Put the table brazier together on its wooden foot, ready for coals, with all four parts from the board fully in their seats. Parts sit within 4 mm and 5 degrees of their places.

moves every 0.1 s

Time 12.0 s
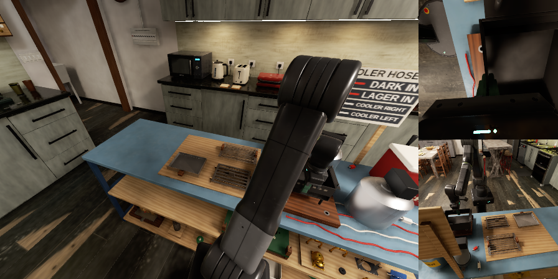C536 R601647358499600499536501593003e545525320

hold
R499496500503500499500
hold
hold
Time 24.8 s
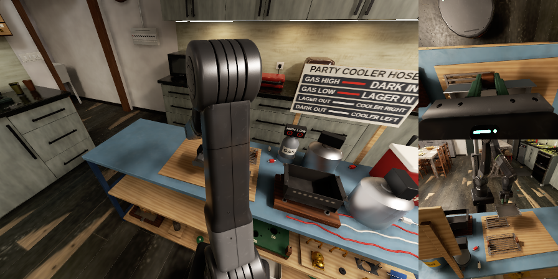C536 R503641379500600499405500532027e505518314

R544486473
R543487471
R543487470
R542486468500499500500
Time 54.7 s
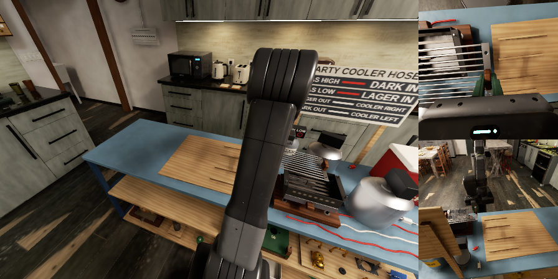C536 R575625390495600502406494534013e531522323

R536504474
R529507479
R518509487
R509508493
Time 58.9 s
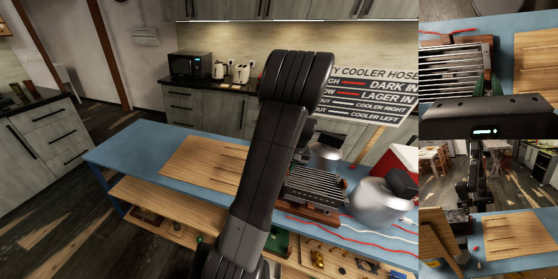C536 R586637375500600499406500535013e536523322

hold
R500500499500500500536
hold
hold
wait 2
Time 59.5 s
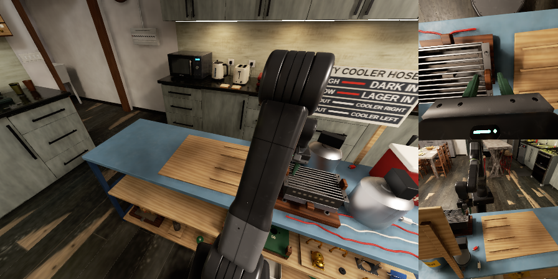C536 R587638375500600499406500535049e536523322

hold
R499497499
R499487499
R499475499
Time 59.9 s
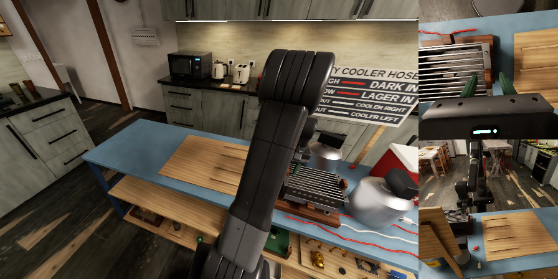C536 R586635375500600499406500535049e535522321

R498465498
R497458496
R493457491
R488459486
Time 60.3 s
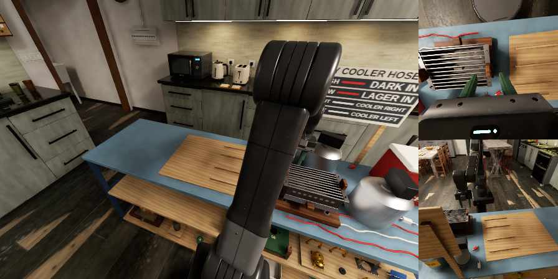C536 R585618373500600499406500535049e530518312

R486466483
R486474482
R489482486
R492488490
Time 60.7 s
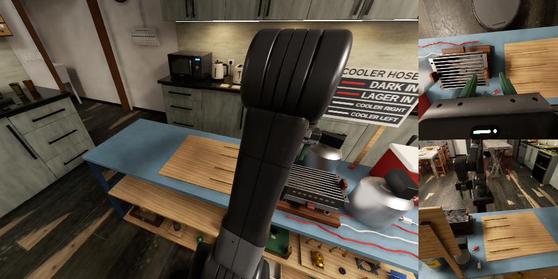C536 R580606367500600500406500535049e524515301

R496494495
hold
hold
hold
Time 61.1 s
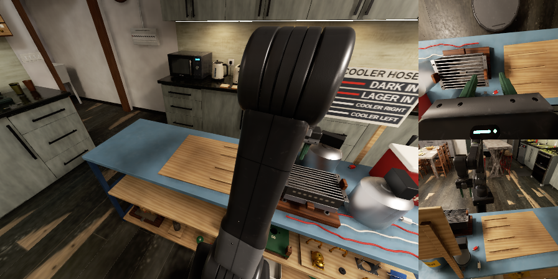C536 R579605365500600499406500535049e523514299

hold
hold
hold
hold
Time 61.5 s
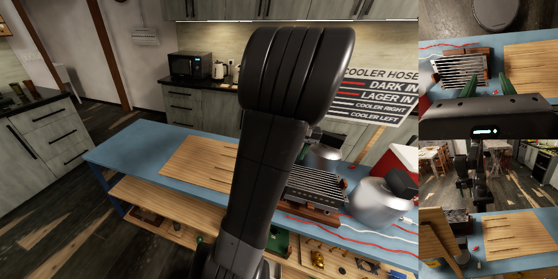C536 R579605365500600499406500535049e523514299

hold
hold
hold
hold
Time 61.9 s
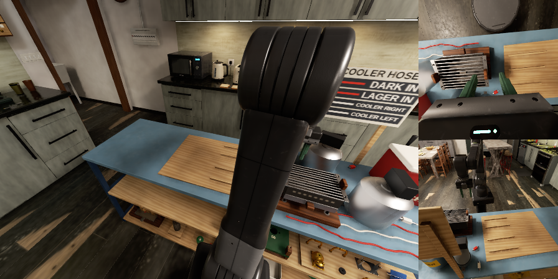C536 R579605366500600499406500535049e523514300

done
